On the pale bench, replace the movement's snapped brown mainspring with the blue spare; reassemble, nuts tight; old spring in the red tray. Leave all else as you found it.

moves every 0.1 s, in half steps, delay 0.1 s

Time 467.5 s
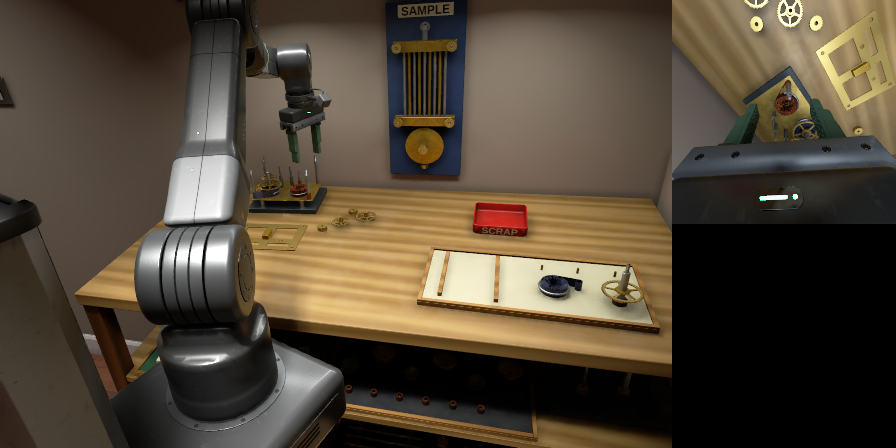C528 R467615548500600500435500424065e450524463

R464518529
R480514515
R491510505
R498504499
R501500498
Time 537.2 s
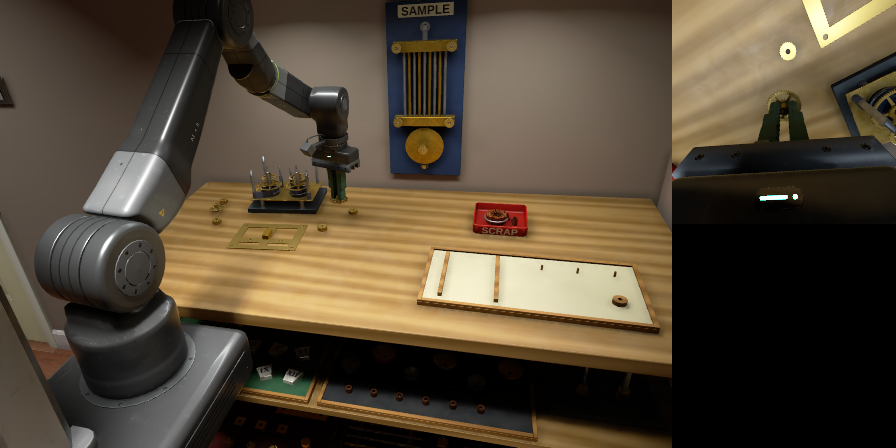C528 R488630528500600500420500560010e445519465

R457404548
R444420566
R436440577
R429464584
R426482587
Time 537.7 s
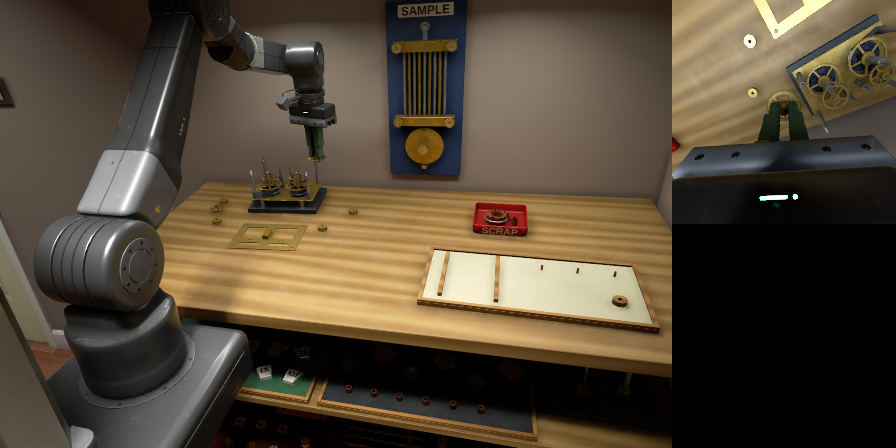C528 R473611546500600499420501560010e435520469

R429498584503500500500
R434512579
R446522565
R460528548
R479534527
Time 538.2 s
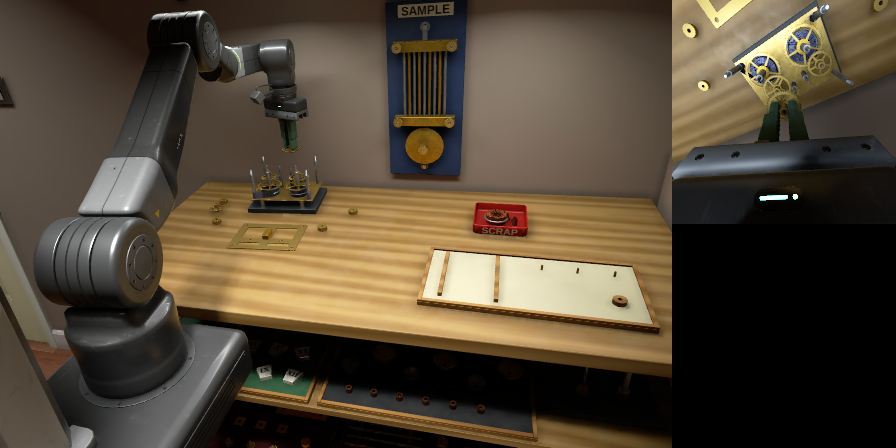C528 R457615566500600500420500560010e428535480

R490538510
R497532500
R499524499
R500514497
R500508497
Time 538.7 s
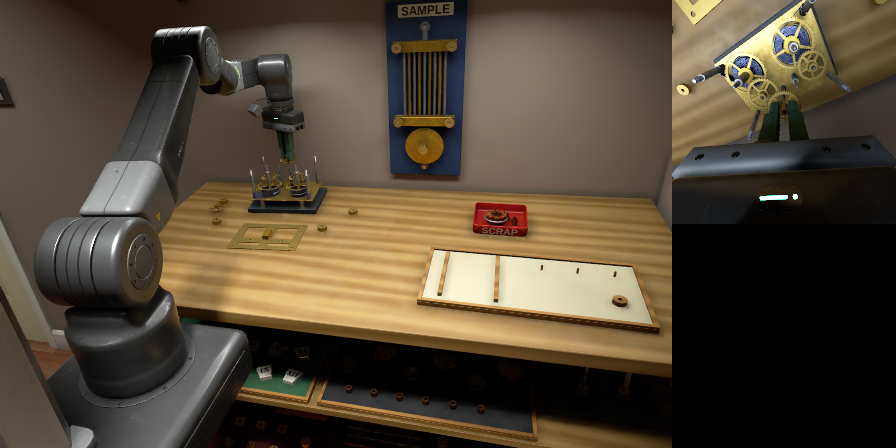C528 R456623567500600500420500560010e427539482

hold
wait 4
R503498497
hold
hold
hold
